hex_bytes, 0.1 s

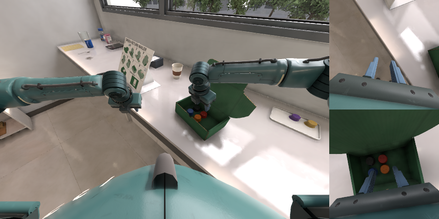R 187 373 392, 33 92 23, 55 1 -83, 48. L -150 360 354, -6 90 43, 100 5 2, 34. Base. Head 0 46. Camera 1324, 0 72 70, 100 0 0

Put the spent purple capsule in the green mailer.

8668D574B80B8047FF81E800800800800800800B0A800800800800800
